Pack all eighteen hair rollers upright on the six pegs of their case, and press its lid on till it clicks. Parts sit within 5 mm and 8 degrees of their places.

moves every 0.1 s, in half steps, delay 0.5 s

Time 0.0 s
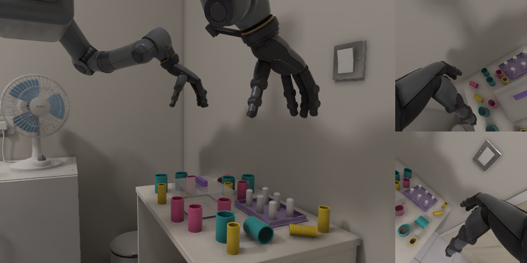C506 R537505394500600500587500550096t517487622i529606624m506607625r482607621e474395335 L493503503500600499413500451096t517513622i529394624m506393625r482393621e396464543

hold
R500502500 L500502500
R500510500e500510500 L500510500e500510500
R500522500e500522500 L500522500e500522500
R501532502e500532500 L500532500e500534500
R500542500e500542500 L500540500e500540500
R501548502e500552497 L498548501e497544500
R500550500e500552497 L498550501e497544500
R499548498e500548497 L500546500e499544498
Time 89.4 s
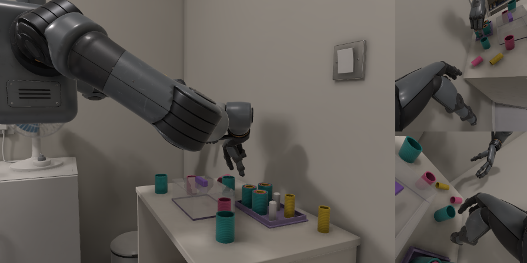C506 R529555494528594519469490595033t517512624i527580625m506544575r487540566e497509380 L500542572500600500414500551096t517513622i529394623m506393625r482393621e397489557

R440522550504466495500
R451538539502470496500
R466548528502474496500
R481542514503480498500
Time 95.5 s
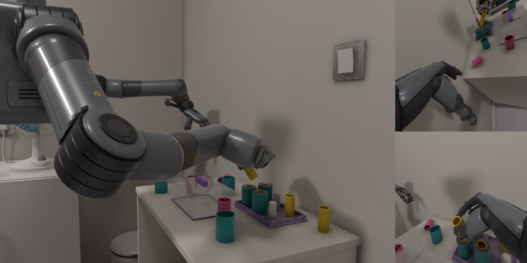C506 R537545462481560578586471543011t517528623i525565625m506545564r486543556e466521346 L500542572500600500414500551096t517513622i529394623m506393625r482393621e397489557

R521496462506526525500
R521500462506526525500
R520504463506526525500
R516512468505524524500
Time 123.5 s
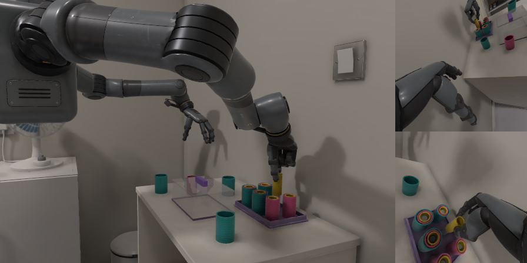C506 R557554460502600505556495583010t517528623i525565625m506545564r486543556e502482362 L500542572500600500414500551096t517513622i529394623m506393625r482393621e397489557

hold
hold
hold
Rt501506499i499493498
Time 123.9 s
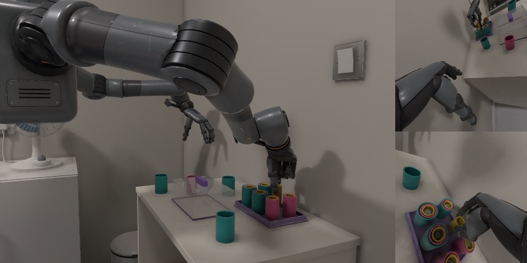C506 R557563460502600505555495583010t517528623i525565625m506545564r486543556e502487364 L500542572500600500414500551096t517513622i529394623m506393625r482393621e397489557

R500500500t501502500i500498500
Rt500499500i500501500
Rt500499500i500501500
R500498500t500498500i500502500
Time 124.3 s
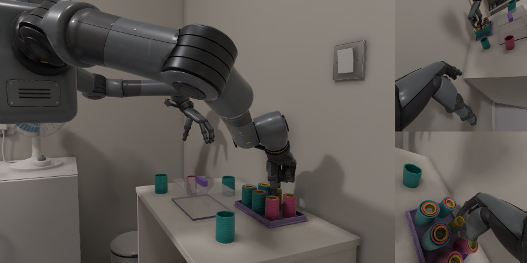C506 R557564460502600505556495583010t517528623i525565625m506545564r486543556e501487364 L500542572500600500414500551096t517513622i529394623m506393625r482393621e397489557

R500492500t500498500i500502500
R500482500t500495500i500506500m500500502r500499502
R496474501t500489500i501511500m500499505r500499505
R478466514500504500500t500488500i501511500m500500506r500499506
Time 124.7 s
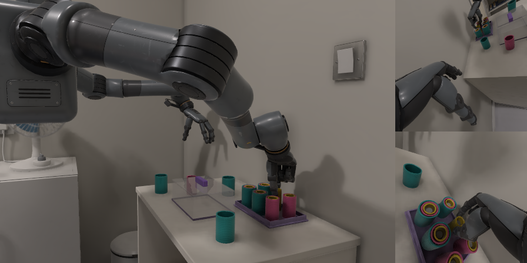C506 R557564460502600505556495583013t517526623i525566625m506545564r486543556e501487364 L500542572500600500414500551096t517513622i529394623m506393625r482393621e397489557

R455464531498508501500i501508500m500500506r500499505
R433474545498510501500m500500506r500499505
R419488552498512501500t500498500r500499504
R413494557498514501500r500499503
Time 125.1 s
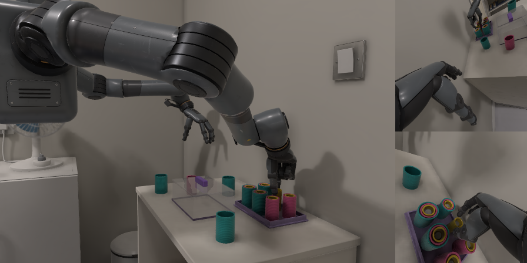C506 R557561460502600505556495583022t517521623i526573625m506544566r487542558e501486363 L500542572500600500414500551096t517513622i529394623m506393625r482393621e397489557

R416496558498512501500m500500501e505530534
R416496558497512502500
R417496556497512502500
R414494559498512501500
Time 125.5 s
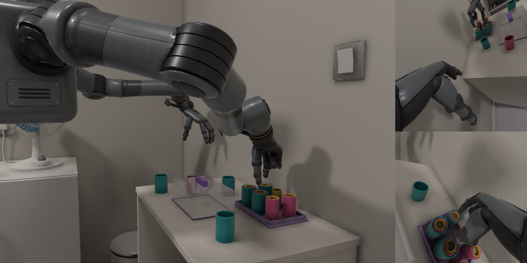C506 R543555469502600504562496579034t517512623i527581625m506544574r487541565e501489364 L500542572500600500414500551096t517513622i529394623m506393625r482393621e397489557

R415496556498512501500
R415498556498512501500e500530567
R415500556498512501500e496528572
R424508552498510501500e491528569
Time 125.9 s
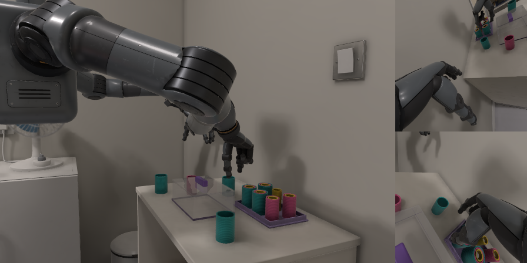C506 R525554481501600502569498572034t516512623i527581625m506544574r487540566e502496372 L500542572500600500414500551096t517513622i529394623m506393625r482393621e397489557

R433518545498508501500
R456526528
R481524512
R494516502
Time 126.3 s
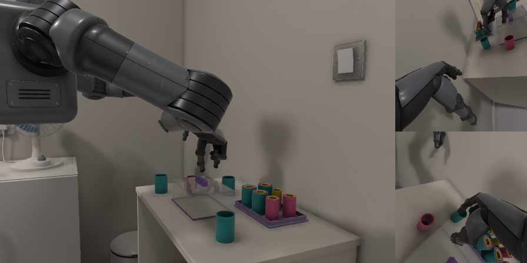C506 R506553494500600501576499565034t516512623i527581625m506544574r487540566e501503387 L500542572500600500414500551096t517513622i529394623m506393625r482393621e397489557

hold
hold
hold
hold
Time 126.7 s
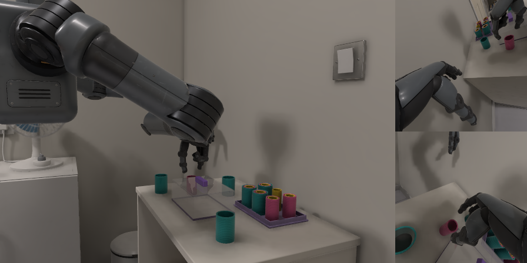C506 R496558500500600500578500562034t516512623i527581625m506544574r487540566e499508396 L500542572500600500414500551096t517513622i529394623m506393625r482393621e397489557

R500514500t500505500i499495500
R502528499
R500528500t500505500i499495500
R499522498t500504500i499495500
R499516498t500503500i499495500
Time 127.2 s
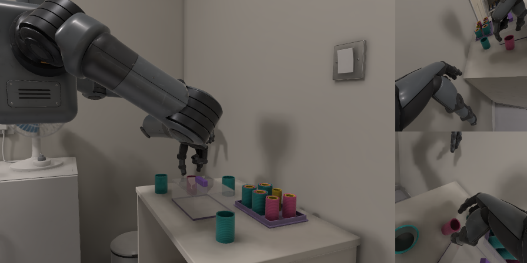C506 R496559500500600500578500562034t516512623i527581625m506544574r487540566e499509396 L500542572500600500414500551096t517513622i529394623m506393625r482393621e397489557

Rt500503500i499495500
R500502500t500504500i499494500
Rt500504500i499494500
R500498500t500504500i499494500
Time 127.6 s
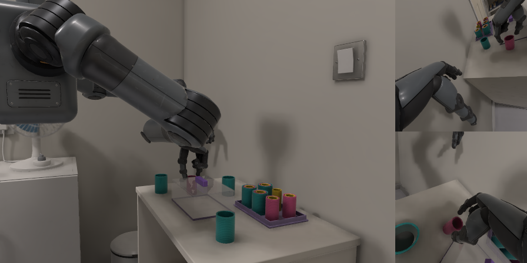C506 R496564500500600500578500562027t517517623i526575625m506544574r487540566e497511396 L500542572500600500414500551096t517513622i529394623m506393625r482393621e397489557

R500494500t501502500i500497499
R500484500t501506499i500494498m500500498r500500499
R500472500t501510498i499490497m500500497r500500497e510484500
R502448499500496500500t501511498m500500497
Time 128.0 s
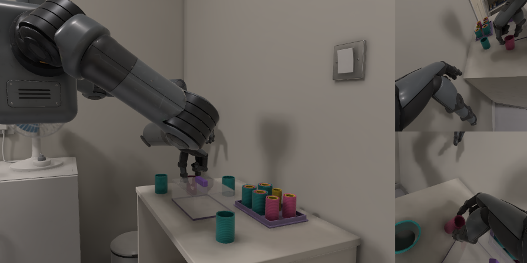C506 R496565500500600500578500562020t517520623i525569625m506544574r487540566e497511396 L500542572500600500414500551096t517513622i529394623m506393625r482393621e397489557

R505428496500492500500t501511498i499489497m500500497r500500497
R516414491500490500500t502511498m500500497r500500497
R524412485500490500500m500500497r500500497
R538418474500490500500m500500497r500500497e522452466
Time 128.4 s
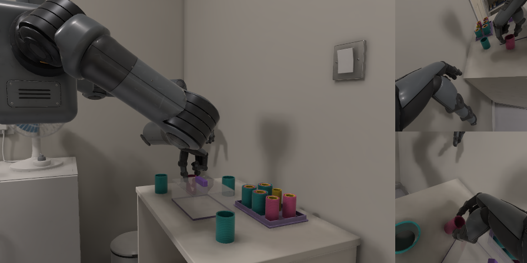C506 R496563500500600500578500562018t516521624i525567625m506544573r487540566e498510396 L500542572500600500414500551096t517513622i529394623m506393625r482393621e397489557

R552430466500490500500e520450453
R566450458500490500500m500500497r500501497e513456443
R573470451498490501500
R581488448500490500500t503511498m500500497
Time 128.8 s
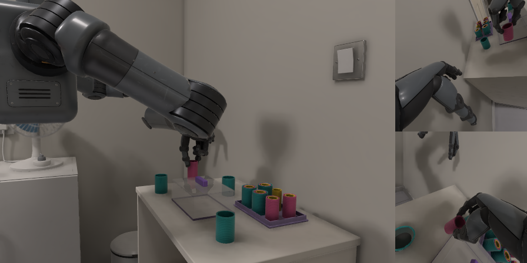C506 R499547499500600500574500567017t516522623i525567625m506544569r487540562e502502392 L500542572500600500414500551096t517513622i529394623m506393625r482393621e397489557

R582500446500490500500m500501498r500501499
R579512446500490500500
R578518447500490500500
R581520448500492500500
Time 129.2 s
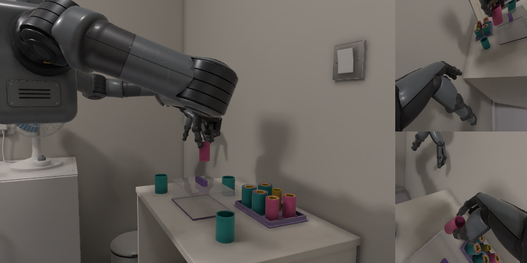C506 R511534491500600500569500573017t516522623i525567625m506544566r487541558e505493381 L500542572500600500414500551096t517513622i529394623m506393625r482393621e397489557

R579520449500492500500
R579520446500490500500e494480475
R578520447502490499500e496482481
R571522452502490499500e496486485
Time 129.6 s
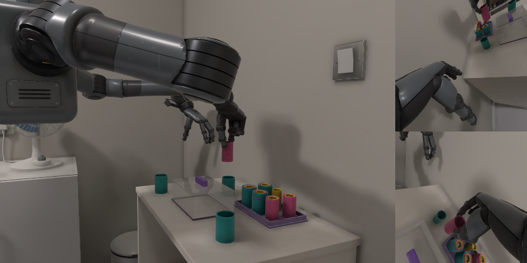C506 R528535479500600500563500578018t516522623i525567625m506545564r487542557e503488368 L500542572500600500414500551096t517513622i529394623m506393625r482393621e397489557

R560526460500492500500
R541524475
R518522487499498498500
R504514495
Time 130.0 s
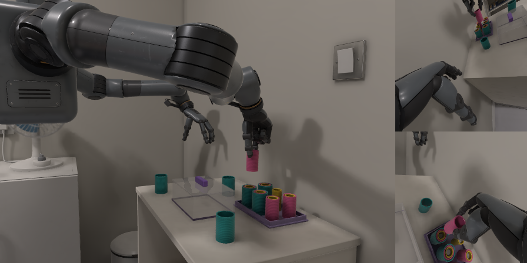C506 R546539468499600500557500582018t516522623i525567625m506545564r487542557e502484362 L500542572500600500414500551096t517513622i529394623m506393625r482393621e397489557

hold
R500500500500500500500
hold
hold
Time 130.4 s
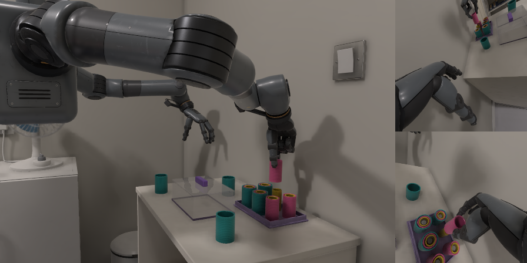C506 R557544461499600500553500585018t516522623i525567625m506545564r487542557e501484362 L500542572500600500414500551096t517513622i529394623m506393625r482393621e397489557

hold
R500506503
R501514504
R500518503
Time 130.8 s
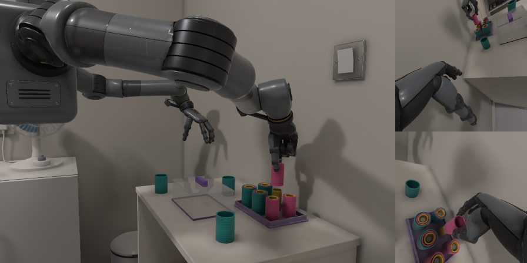C506 R558546460500600500552500585018t516522623i525567625m506545564r487542557e501485362 L500542572500600500414500551096t517513622i529394623m506393625r482393621e397489557

R498518501
R500520500
R500522500
R500532500
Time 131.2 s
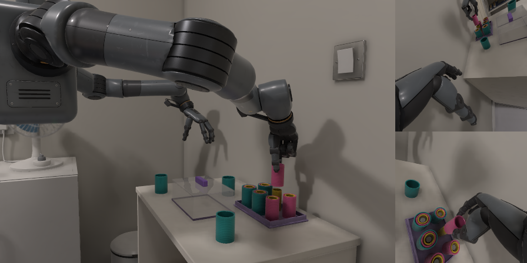C506 R558547461500600500552500585018t516522623i525567625m506545564r487542557e502485363 L500542572500600500414500551096t517513622i529394623m506393625r482393621e397489557

R500544500
R500548500
R499542498
R499532498
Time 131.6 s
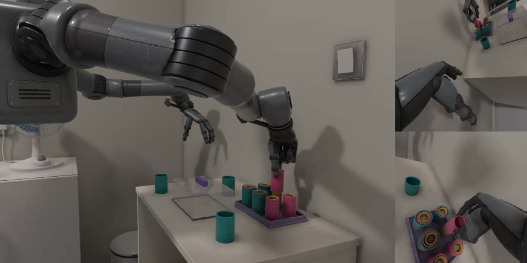C506 R558551461500600500552500585018t516522623i525567625m506545564r487542557e501488364 L500542572500600500414500551096t517513622i529394623m506393625r482393621e397489557

R500518500499500498500
R500508500
hold
hold
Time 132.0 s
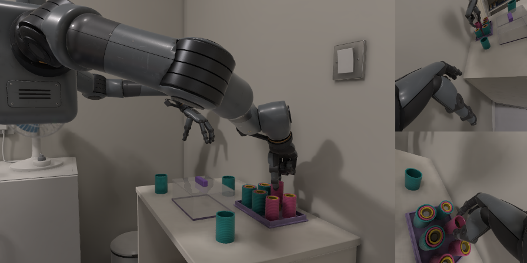C506 R558561461500600500552500585018t516522623i525567625m506545564r487542557e501492365 L500542572500600500414500551096t517513622i529394623m506393625r482393621e397489557

hold
R500500500t501505499i499494499
R500502500t499500500i500499500
Rt500499500i500501500
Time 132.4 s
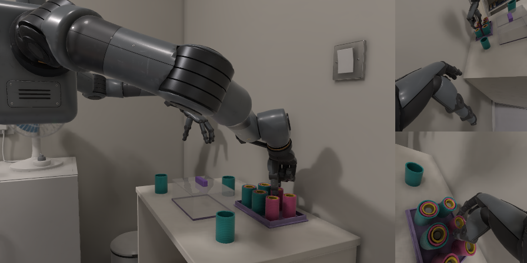C506 R558564461500600500552500585018t516522623i525567625m506545564r487542557e500494366 L500542572500600500414500551096t517513622i529394623m506393625r482393621e397489557

Rt500499500i500502500
R500496500t501498500i500502500
R499492498t500497500i500502500
R500482500t501492500i501509500m500499504r500499504
R497472502t500488500i501514500m500500506r500499505
R488454517i501513500m500500506r500499505
